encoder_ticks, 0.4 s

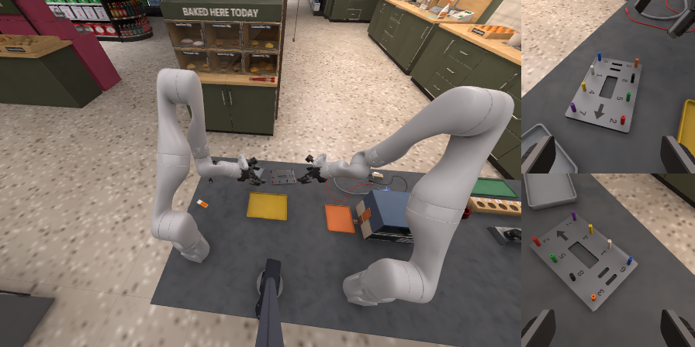R joints 3 38 -13 122 65 -22 -18, 522 -83 94, 35 55 -76, 87 -49 5, 85. L joints -4 46 1 140 58 -58 6, 471 143 88, 45 -68 -58, -83 -55 -1, 85. Camera -86 17 820, 61 14 -78, 22 -98 0
2077,2481,1897,3441,2790,1794,1839,85,1998,2568,2058,3637,2712,1388,2112,85

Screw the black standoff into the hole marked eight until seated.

1951,2555,1883,3378,3089,1652,1758,85,1998,2568,2058,3636,2713,1388,2111,85
